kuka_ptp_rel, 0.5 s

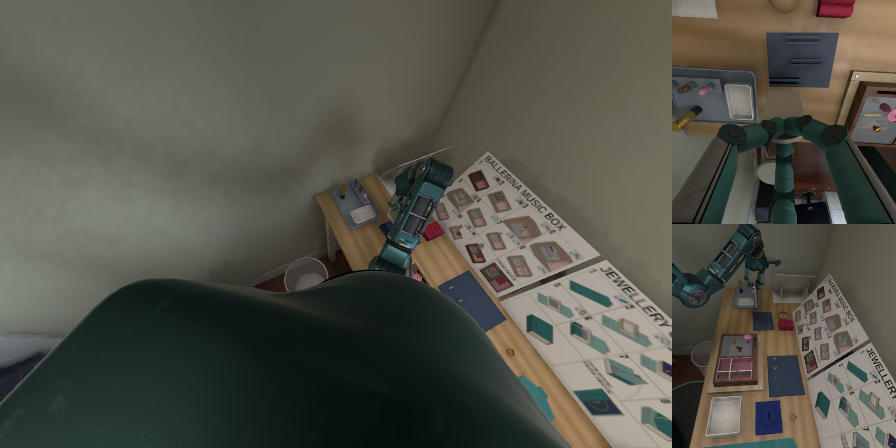R joints 2 27 101 19 -92 161, 555 27 980, -2 5 -100, -91 -42 0, 2, tips 0 -7 152, 6 4 152, -12 7 153. Torso joints 730. Base. Camera 90 30 1606, 43 22 -88, 45 -89 0

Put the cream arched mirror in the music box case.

PTP_REL {A1 6.33, A2 -22.44, A3 21.54, A4 6.14, A5 24.94, A6 -14.92}
GRIP(0.0)
